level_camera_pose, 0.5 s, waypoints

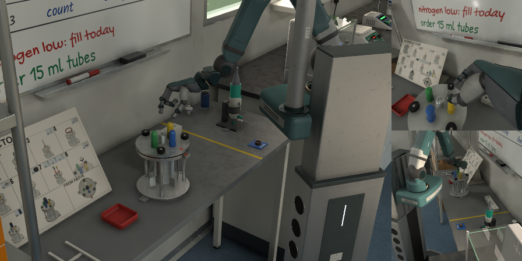R -74 693 1506, -38 80 -46, -84 -10 53, 19, tips 15 23 125, 15 71 126, 6 44 74. Base. Camera 956, 1 45 89, 100 -2 0
R482673627462580454416490553019t500500500i500500500m500500500 B500500500

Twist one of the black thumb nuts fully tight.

R475673627473595484404474510018m500499499
